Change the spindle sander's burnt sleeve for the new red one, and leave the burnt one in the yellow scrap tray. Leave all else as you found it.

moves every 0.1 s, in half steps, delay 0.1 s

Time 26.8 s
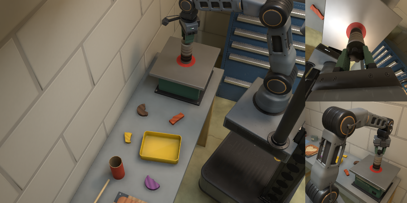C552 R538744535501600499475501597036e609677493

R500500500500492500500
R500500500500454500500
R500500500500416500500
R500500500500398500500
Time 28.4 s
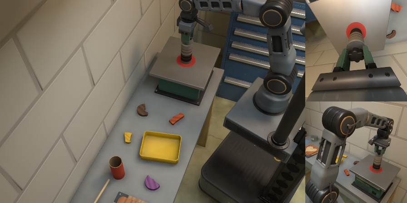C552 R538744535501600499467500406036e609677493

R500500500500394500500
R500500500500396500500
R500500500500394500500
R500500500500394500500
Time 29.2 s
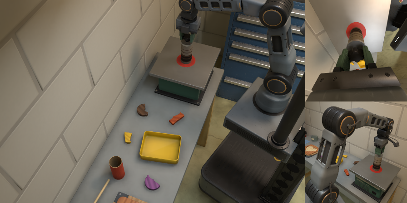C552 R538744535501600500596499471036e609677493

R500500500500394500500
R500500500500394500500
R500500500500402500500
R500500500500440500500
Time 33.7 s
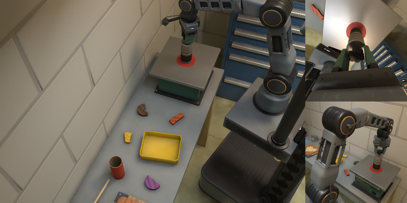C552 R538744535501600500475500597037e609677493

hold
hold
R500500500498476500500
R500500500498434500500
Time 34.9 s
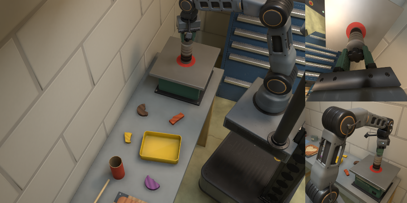C552 R538744535501600500403500478036e609677493

R500498500500394500500
R500498500500394498500
R500498500500394500500
R500498500500394500500
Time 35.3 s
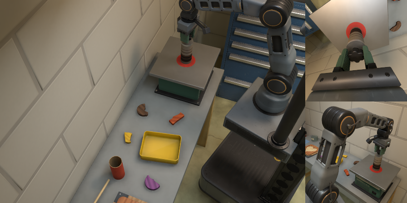C552 R538744535500600500449500414036e609677493

R500498500500394498500
R500500500500396500500
R500500500500394500500
R500500500500396500500
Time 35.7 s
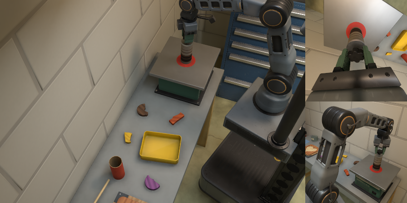C552 R538744535500600499527499404036e609677493

R500500500500396500500
R500500500500394500500
R500498500500394500500
R500496500500396500500
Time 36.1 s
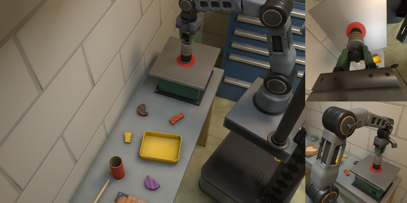C552 R538744535501600499588499453036e609677493

R500496500500396500500
R500496500500396500500
R500496500500394500500
R500496500500394500500
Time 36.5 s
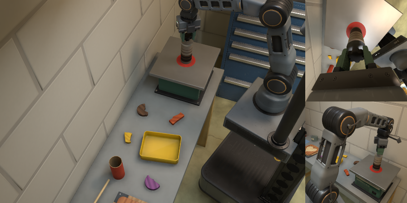C552 R537743535501600499595499530036e609677493

R500496500500418502500
R500498500500462502500
R502500500500492500500
hold
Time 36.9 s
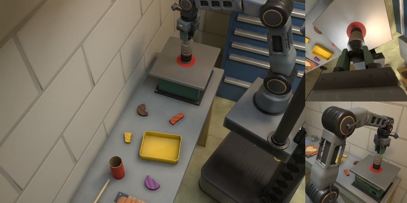C552 R537743535501600499571500571036e609677493

hold
R500488500
R500478500500502500500
R504476502500510500500
R510476505500520500500
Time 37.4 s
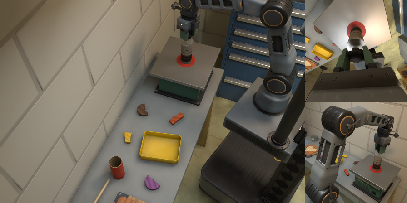C552 R538741535501600499571500570036e609677493

R527478512500534500500
R543482518500548500500
R557498521500560500500
R562514524500568498500
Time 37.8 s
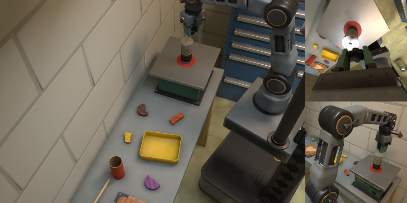C552 R543736537500600499587500550036e614676492

R558532525500570498500
R551546523500570500500
R543556518502570500500
R535562514502570498500
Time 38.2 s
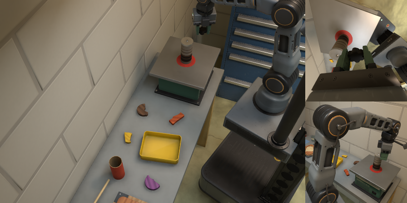C552 R556742542501600499600499499036e619674490

R527568510500570500500
R521572509500570500500
R514572507500570500500
R508570504500568500500
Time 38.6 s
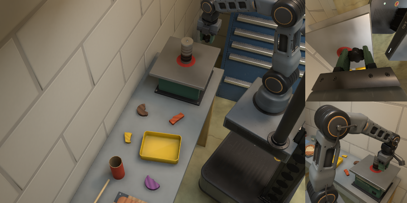C552 R562757545501600499585499447036e619675491

R504566502500558500500
R502560502502544500500
R502544502502526500500
R502526500500510500500
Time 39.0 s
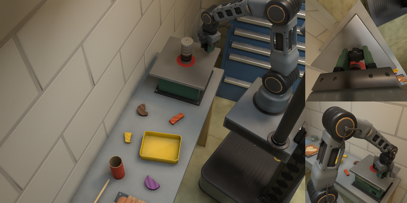C552 R564772545501600499554499416036e614676496

R500512500
hold
hold
hold
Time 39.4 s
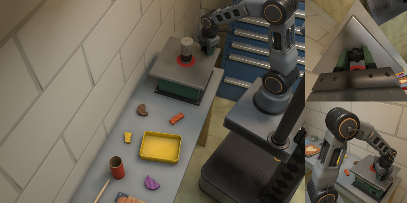C552 R564776545501600499551499414036e613677498

R500500500500500500518
hold
hold
hold
hold
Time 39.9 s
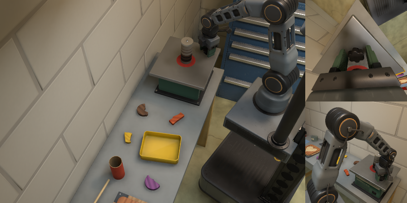C552 R564776545501600499551499414053e613677498

hold
R500494500
R500484500
R500470500500504502500
R498456500500510504500
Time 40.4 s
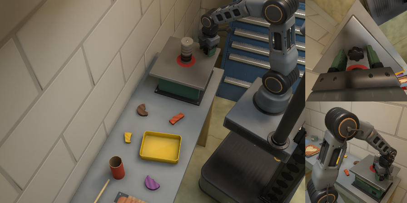C552 R564774545501600500551499414054e614677497

R496444498500520506500
R494438496499532510500
R488434495499540514503
R479432491501544516500
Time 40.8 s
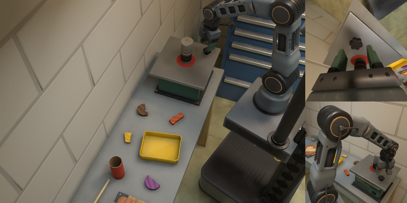C552 R563763545496600500537501407054e619675492

R469432488501546516516
R461436484499546516500
R453446481499546514500
R447454477499548516500
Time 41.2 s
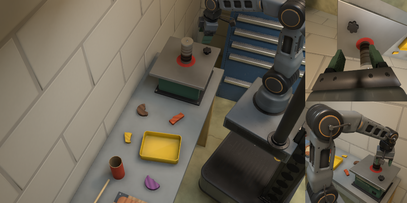C552 R556748543484599504502504400070e624674486

R440464475499546516500
R436478476499544516500
R443494479501540514500
R455506487501532512500
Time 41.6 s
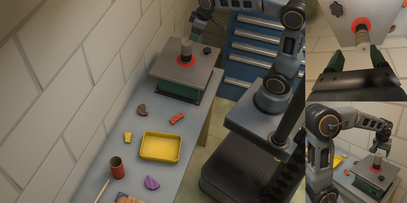C552 R544740537476596511467502406070e624674485

R470518494498520508500
R480528501498512504500
R488530505500506502500
R492526504
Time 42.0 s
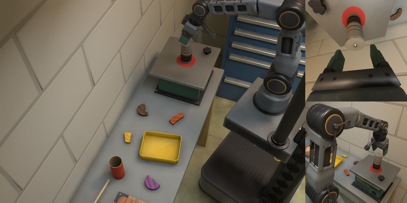C552 R536744536473595516450500413070e620674487

R496518504
hold
hold
hold
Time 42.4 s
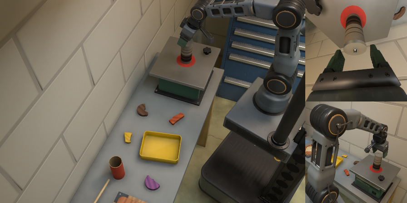C552 R535748536472595516450500414070e618674488

R500500500500500500460
R500500500500500500460
R500500500500500500460
R500500500500500500460
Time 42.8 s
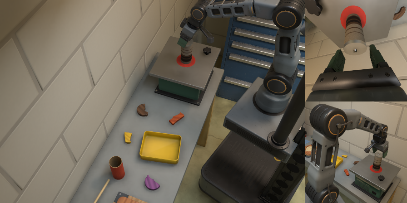C552 R535748536472595516450500414063e618674488

R500500500500500500460
R500500500500500500490
R500494500500500500490
R500484500500500500490
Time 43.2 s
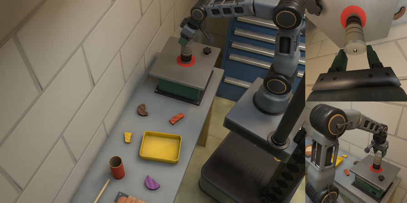C552 R535748536472595516450500414053e618674488

R502470496
R503456490500498500500
R510456471500496500500
R523470443500492500500
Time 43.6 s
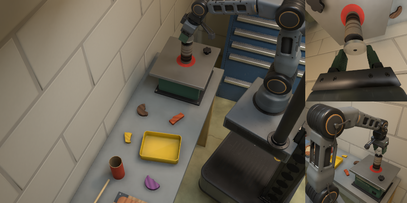C552 R535740535472595516451500413053e620674486

R530500422500490500500
R531530418500490500500
R528560428498488500500
R523582443498488500500
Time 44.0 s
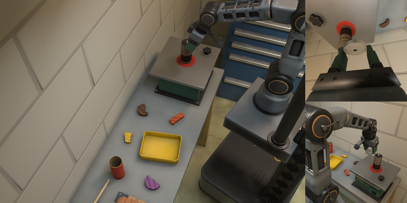C552 R542743518471595515457501410053e631673481

R516594459500488500500
R508600473500490500500
R505596484498490498500
R504582492498492500500
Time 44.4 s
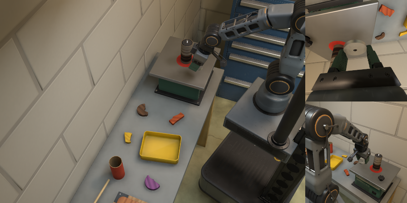C552 R545764510470595512465500406053e630673481

R502560498500496500500
R502538500500498500500
R500520500
R500508500
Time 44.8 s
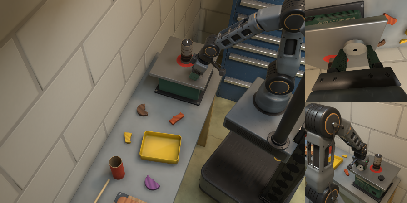C552 R545776510470595510468500405053e622674484

hold
hold
R500498500500500500517
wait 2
R500500500
hold
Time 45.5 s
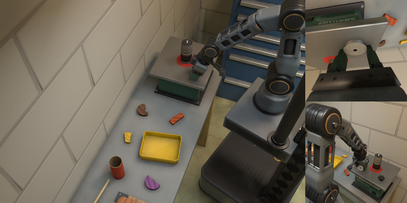C552 R545776510470595510468500405054e621674484

hold
R500498500
R502492500
R506482498
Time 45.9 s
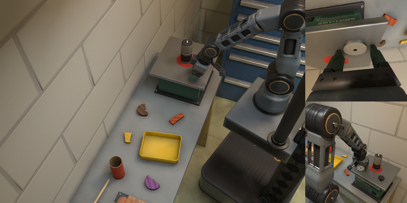C552 R545776510470595510468500405070e622674484

R508464498500502500500
R506444502500504500500
R501426510502508502500
R497416518502512502500
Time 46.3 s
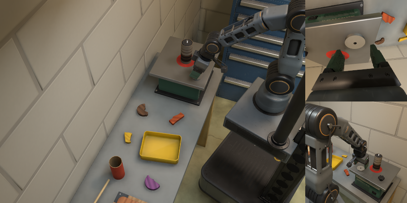C552 R546768509470595511467500406070e628673482

R494414532500512500500
R489420549500512500500
R482436567500512500500
R478456577500512500500
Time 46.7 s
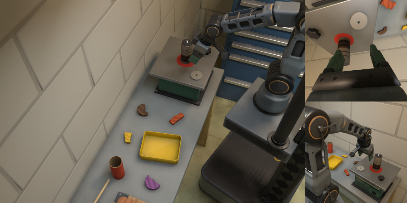C552 R545750516470594514458500409070e634673479

R478484571502510502500
R479508559502510502500
R482526539
R483538521
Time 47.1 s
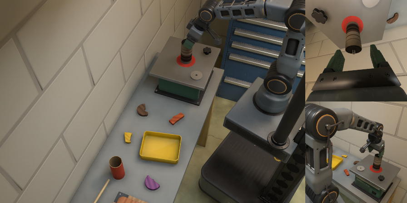C552 R540745532471594517451500413070e626673483

R487544511500502500500
R486546509
R488538507
R492524504
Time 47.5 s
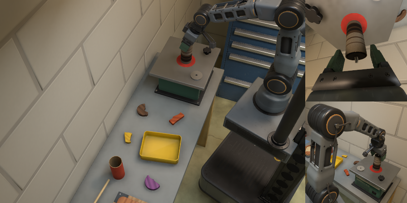C552 R537754535471594517450500414070e619674487

R498510502
R500504500
hold
hold
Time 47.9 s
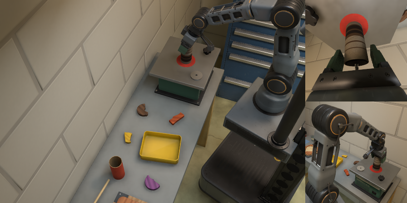C552 R536757536471594517450500414070e617675489

R500500500500500500497
hold
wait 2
R500498500500500500497
hold
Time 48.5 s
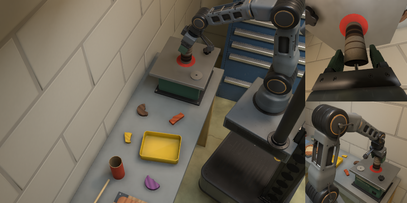C552 R536758536471594517450500414067e617675489

R500500500500500500497
hold
R500500500500500500497
hold
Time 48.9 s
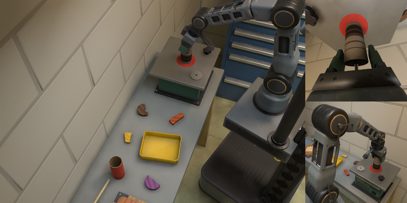C552 R536757536471594517450500414061e617675489

R500500500500500500497
hold
R500500500500500500497
hold
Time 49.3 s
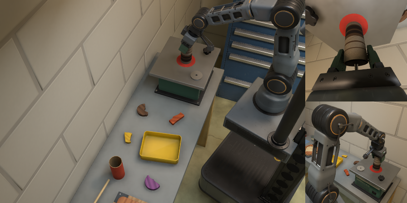C552 R536757536471594517450500414055e617675488

R500500500500500500497
hold
R500498500500500500497
R500490500500500500497
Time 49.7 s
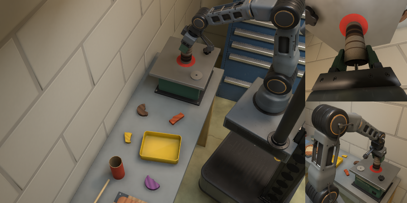C552 R536757536471594517450500414052e617675488

R500476500500500502497
R500456500
R500436500500500500500
R500420500
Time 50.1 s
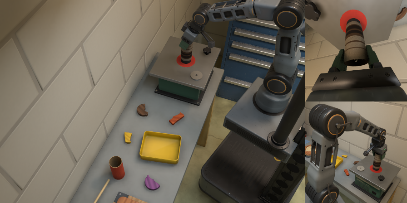C552 R536750536470594517450500414051e619674487

R500414500
R500412500500500500497
R498412500
R496422494500496500500
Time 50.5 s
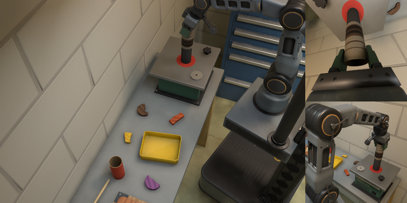C552 R536731536470594517450500414051e623674485

R493438482500494500500
R485462455500490500500
R478484427500484500500
R471506410500480500500
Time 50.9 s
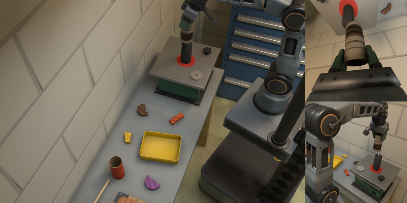C552 R533719529469594515455500411051e624673484

R468522404500480500500
R468530404500480500500
R468536402500480500500
R468540402498478500500
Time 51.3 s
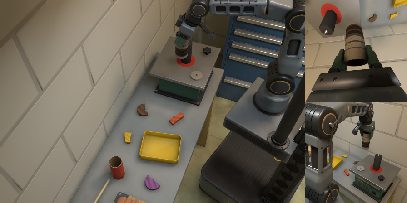C552 R527724507468594511469501405051e625673482

R468544406498478500500
R471546408498480500500
R470550406500480500500
R471552408500478500500
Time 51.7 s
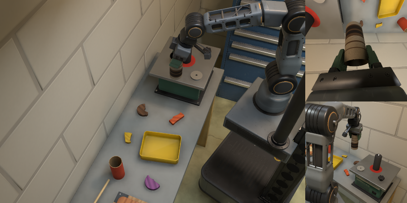C552 R520734486467594506485500401051e621674481

R471556410498478500500
R471558412498478502500
R471560412500480502500
R473562413500480500500
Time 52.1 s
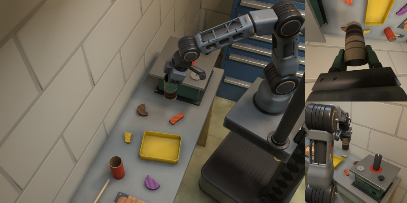C552 R514746467466594500501501400051e613675479

R473566415498478500500
R473570421498478500500
R476574423500480500500
R478578429500480500500
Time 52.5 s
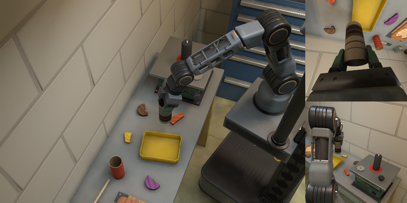C552 R508760448467594495517501401051e601679473

R480582437498480500500
R485578451498482502500
R490568469500484502500
R495550484500488500500
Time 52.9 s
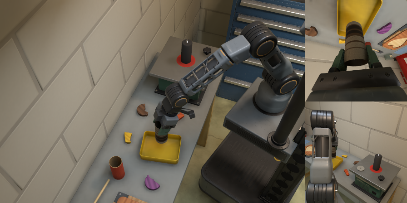C552 R504777436467594490530501405051e590686466

R496532494498494500500
R498514498
hold
hold
